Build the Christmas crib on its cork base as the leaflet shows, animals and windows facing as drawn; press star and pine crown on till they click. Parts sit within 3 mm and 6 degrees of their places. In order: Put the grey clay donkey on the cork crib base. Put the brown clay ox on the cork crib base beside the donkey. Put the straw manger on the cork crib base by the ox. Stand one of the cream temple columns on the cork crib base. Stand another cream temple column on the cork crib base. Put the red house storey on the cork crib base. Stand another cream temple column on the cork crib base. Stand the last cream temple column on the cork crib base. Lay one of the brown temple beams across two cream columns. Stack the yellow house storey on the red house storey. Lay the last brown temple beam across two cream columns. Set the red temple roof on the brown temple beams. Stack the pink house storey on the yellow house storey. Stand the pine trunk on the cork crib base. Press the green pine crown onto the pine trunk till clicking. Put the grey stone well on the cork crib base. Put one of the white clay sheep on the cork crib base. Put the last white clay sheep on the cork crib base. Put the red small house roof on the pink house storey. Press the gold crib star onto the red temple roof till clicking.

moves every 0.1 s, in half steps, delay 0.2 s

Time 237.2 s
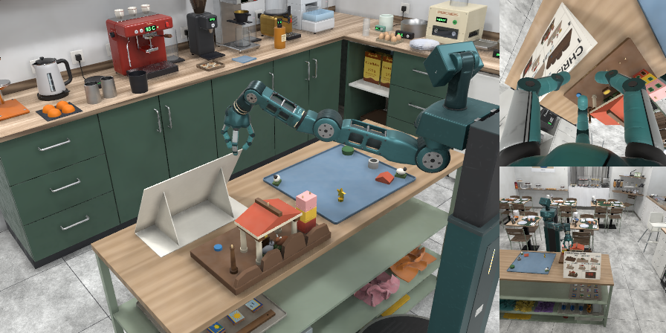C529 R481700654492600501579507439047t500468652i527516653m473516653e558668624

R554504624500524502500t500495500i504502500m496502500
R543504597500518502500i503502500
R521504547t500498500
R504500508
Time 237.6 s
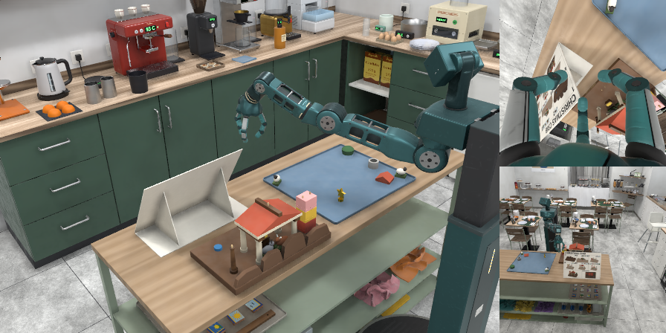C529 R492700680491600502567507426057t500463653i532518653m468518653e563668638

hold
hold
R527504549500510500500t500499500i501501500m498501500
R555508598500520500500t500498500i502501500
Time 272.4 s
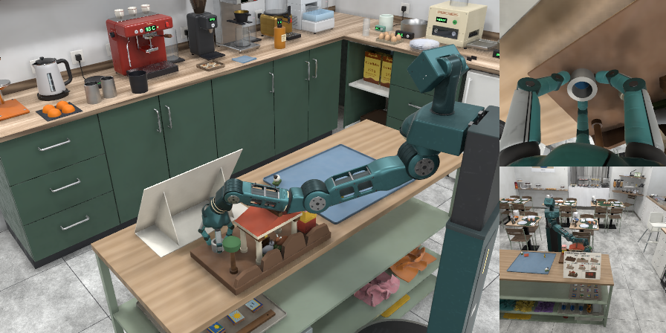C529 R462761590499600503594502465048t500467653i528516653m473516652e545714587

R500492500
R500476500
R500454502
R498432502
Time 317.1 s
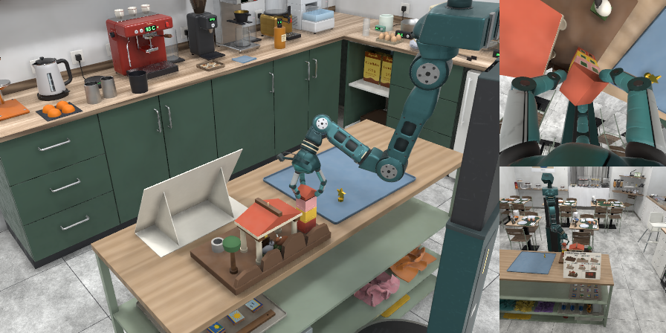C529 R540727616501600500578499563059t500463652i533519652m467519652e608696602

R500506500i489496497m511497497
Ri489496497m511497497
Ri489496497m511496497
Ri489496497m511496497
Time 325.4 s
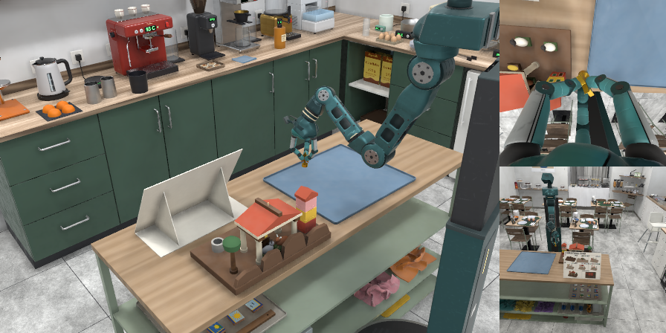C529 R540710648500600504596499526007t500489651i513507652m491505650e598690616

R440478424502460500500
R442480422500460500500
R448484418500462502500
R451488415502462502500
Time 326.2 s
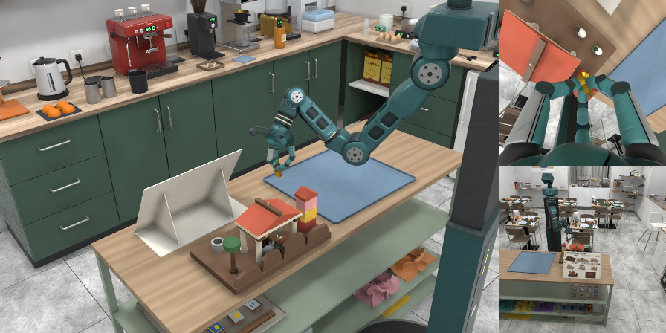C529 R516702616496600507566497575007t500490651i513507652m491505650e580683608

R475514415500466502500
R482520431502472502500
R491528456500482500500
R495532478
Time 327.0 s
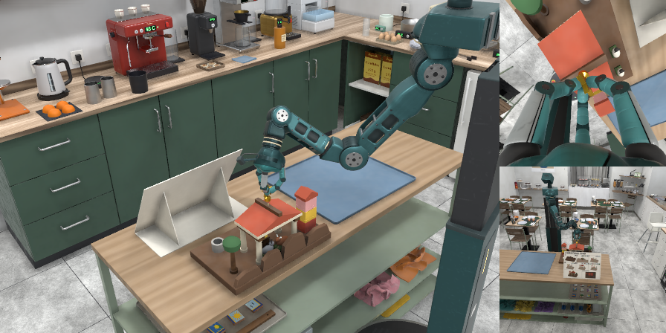C529 R507708590494600507536496593007t500490651i513507652m491505650e575681598

hold
R502504500500498500500
R502508500
R502510500500498500500
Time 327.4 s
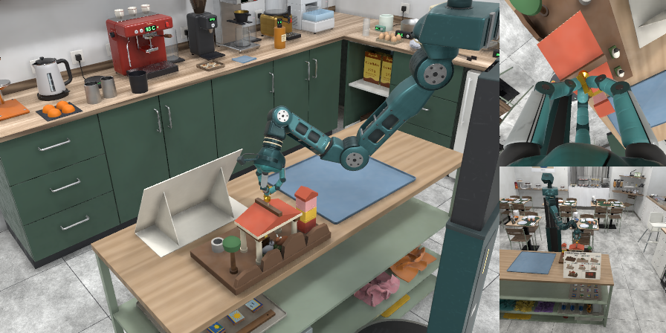C529 R507709590493600507536496593007t500490651i513507652m491505650e575681598

R500508500
R500510500
R500510500
R500510500
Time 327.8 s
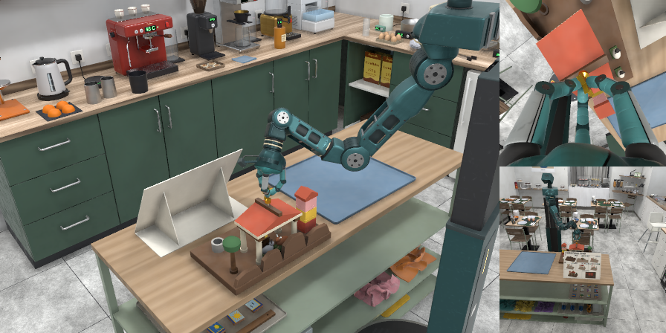C529 R507710590493600507535496594007t500490651i513507652m491505650e576682598

R500510500
R500510500
R500508500
R500506500
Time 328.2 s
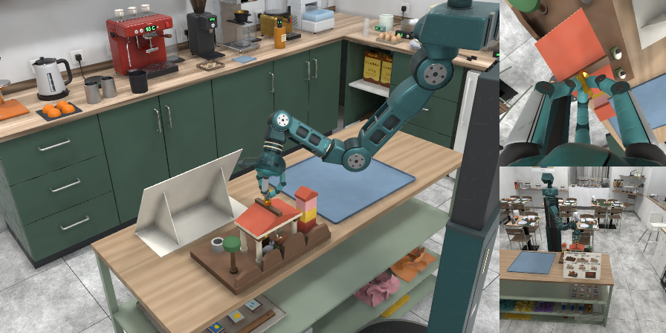C529 R507712590493600507535496594007t500490651i513507652m491505650e577683598

R500506500
R500506500
hold
hold
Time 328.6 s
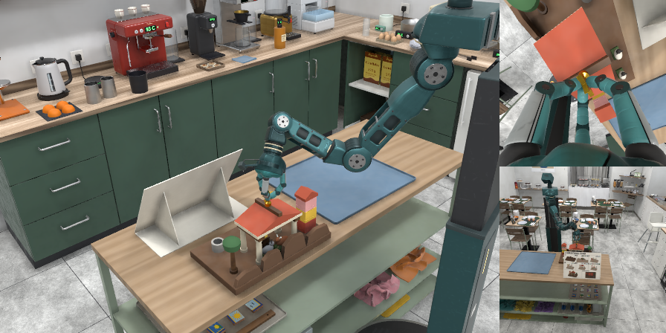C529 R507713590493600507535496594007t500490650i513507652m492505650e577683598

R498500500
hold
hold
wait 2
Rt500506497i486492492m509495495
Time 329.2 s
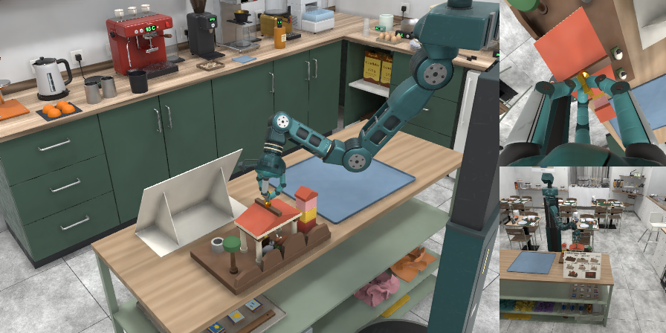C529 R507713590493600507535496594007t500490650i513507652m492505650e577683598

Rt500500499i492496495m503498498
Rt500493501i501501499m494503501
Rt500489502i506504500m490506502
Rt500488502i507504500m489506502
Rm491505502
Rt500498501i503501501m496502501
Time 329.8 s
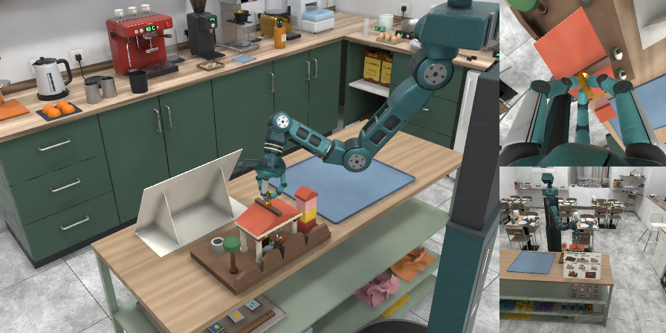C529 R507714590493600507535496594019t500482652i516509652m486508651e577683598

Rm499500500
R500496500t500501500
R500484500
R500466500
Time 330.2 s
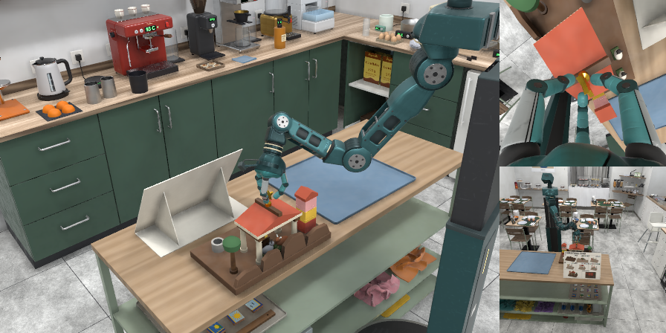C529 R507714590493600507535496594029t500478653i520512653m480511652e577683598

R502446500
R500430500
R496418500
R492414498498502502500
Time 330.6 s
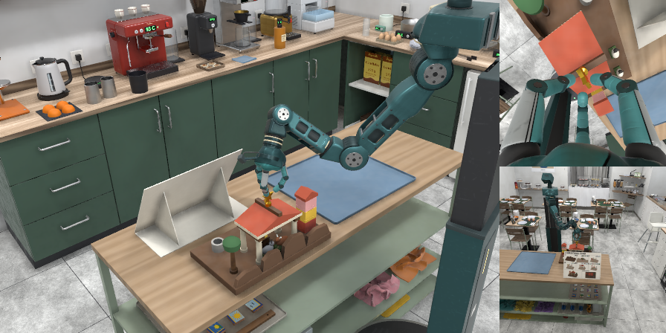C529 R507705590493600507535496594029t500478653i520511653m480511652e575681598

R486422494496504506500
R482438495494504508500
R484454492494504508500
R488468494
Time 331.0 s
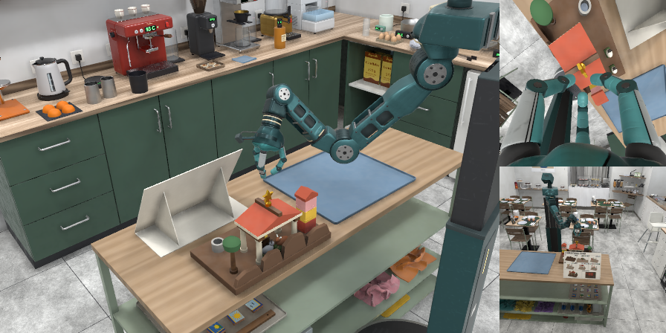C529 R505689589490599505537499593029t500478653i520511653m480511652e568675599

R494482496
hold
hold
R496488500498502504500
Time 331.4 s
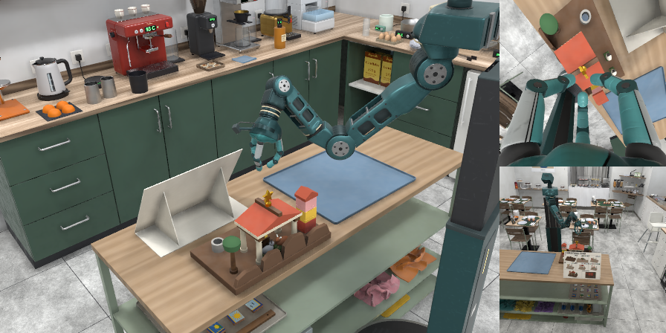C529 R503683588487599503538502592029t500478653i520511653m480511652e564672599

R490472496496504506500
R486456494496504508500
R484444490494502508500t500499500i501500499m499500500
R484434488492504510500
R486426486490504510500t500497500i502501500m498501500
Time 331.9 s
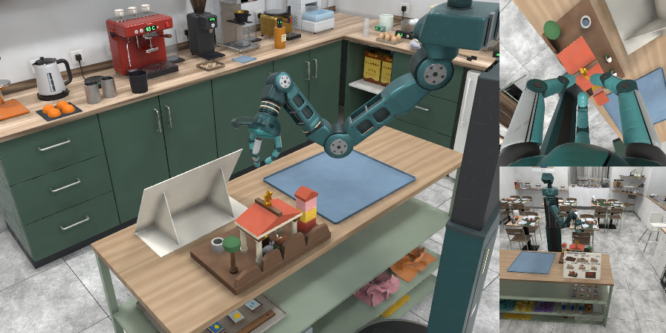C529 R501677588484599502540505592029t500478653i520511653m480511652e562670599

R496432484490504510500t500492500i507504500m493504500
R504444484490502510500t500497500i502501500m498501500
R514462486492502508500t500494500i506503500m494503500
R520476487492502506500t500491500i509505500m492505500
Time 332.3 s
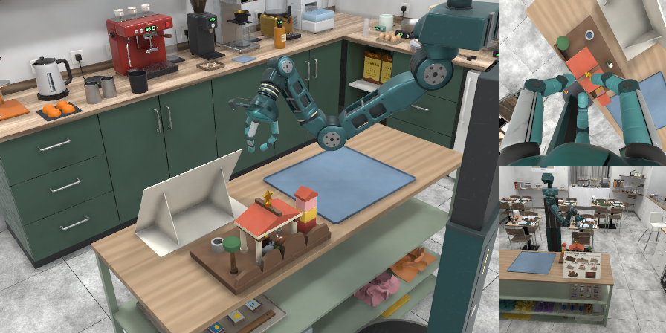C529 R498663585477597496542514590034t500474653i522513652m478513652e557663600

R514490492t500485500i513508500m487508500
Rt500483500i516509500m484509500
R500500500500500500500t500486500i513507500m487508500
hold
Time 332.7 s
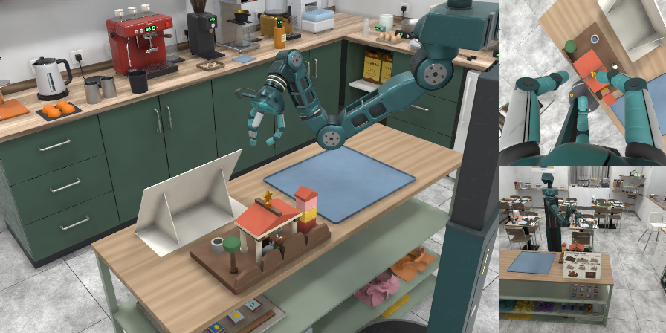C529 R501657582472596491542520589055t500464653i531518652m470518652e557663600

hold
hold
hold
hold
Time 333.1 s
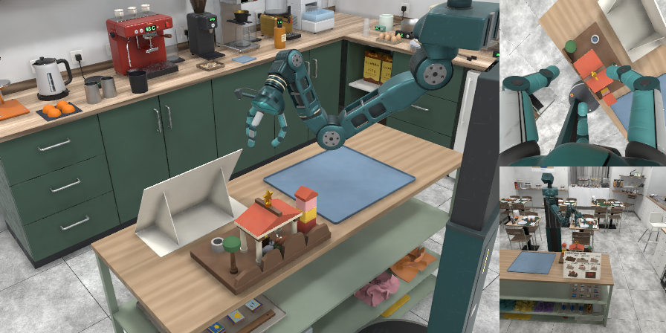C529 R501657582472596491542520588083t500450653i543525652m457525652e557663600

hold
hold
hold
hold
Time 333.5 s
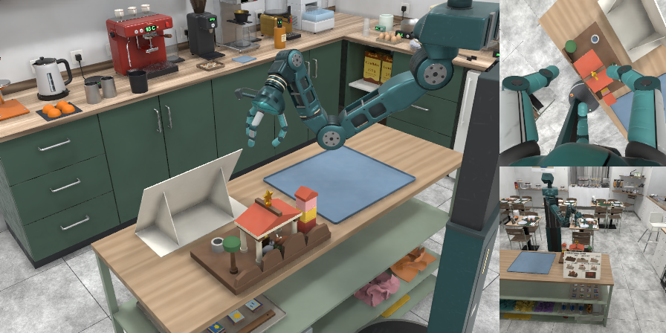C529 R501657582472596491542520589084t500450653i543525652m457525652e557663600

R500500500
hold
hold
hold
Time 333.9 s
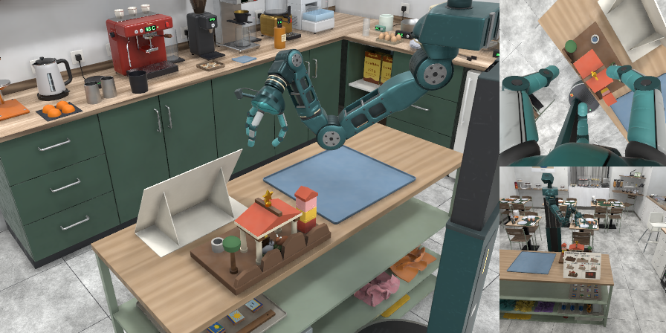C529 R501657582472596491542520589084t500450653i543525652m457525652e557663600

done
